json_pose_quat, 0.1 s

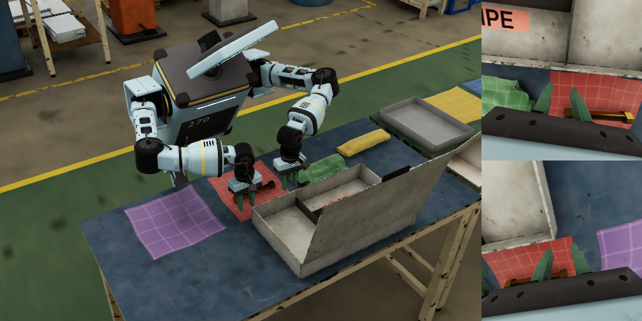R 551 -97 67, 6 1 -100, 0 -100 -1, 35. L 542 99 64, 8 0 -100, -15 -99 -1, 34. Base. Camera 1678 -792 1272, -68 41 -61, 52 85 -1
{"right": {"position": [0.551, -0.097, 0.067], "rotation": [0.003, -0.999, -0.001, -0.032], "gripper": 0.035}, "left": {"position": [0.542, 0.099, 0.064], "rotation": [0.003, -0.997, 0.074, -0.038], "gripper": 0.034}, "base": [0.000, 0.000, 0.000]}

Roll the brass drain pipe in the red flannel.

{"right": {"position": [0.551, -0.094, 0.063], "rotation": [0.002, -0.999, -0.001, -0.036]}, "left": {"position": [0.549, 0.100, 0.061], "rotation": [0.004, -0.998, 0.044, -0.033]}}
